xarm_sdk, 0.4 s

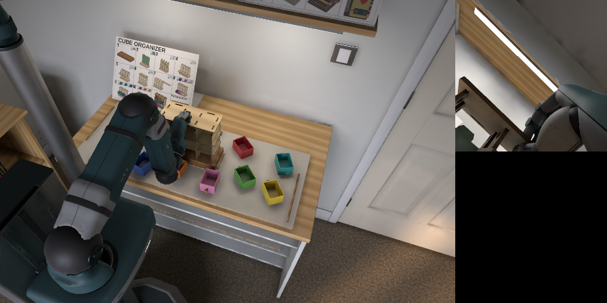R 46 619 251, 1 98 -22, -1 22 98, 0, tips 15 23 124, 20 36 108, 5 36 103. Base. Camera 455 -184 1108, -19 62 -76, 94 33 3
arm.set_servo_cartesian([45.6, 619.3, 251.4, 102.8, 0.5, 179.8])
arm.set_gripper_position(0)
arm.move_thumb(14.6, 22.8, 124.4)
arm.move_index(20.0, 36.3, 108.0)
arm.move_middle(5.3, 36.3, 103.3)
base.move(0.0, 0.0, 0.0)

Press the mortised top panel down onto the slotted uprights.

arm.set_servo_cartesian([45.0, 619.4, 246.5, 102.8, 0.5, 179.9])
arm.move_thumb(15.9, 38.1, 120.9)
arm.move_index(20.0, 33.4, 106.1)
arm.move_middle(5.3, 33.7, 102.0)
